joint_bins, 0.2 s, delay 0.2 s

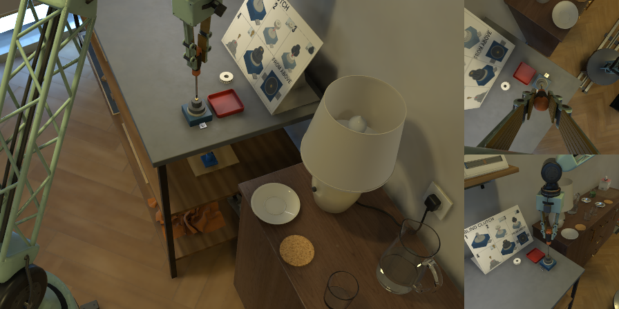R joints -42 36 88 2 56 -75, 650 561 257, -1 2 -100, -90 -44 0, 32. Torso joints 146. Camera 251 -539 1266, 27 56 -78, 92 -39 4

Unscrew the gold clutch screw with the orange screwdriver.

128 127 129 127 127 190 0 128
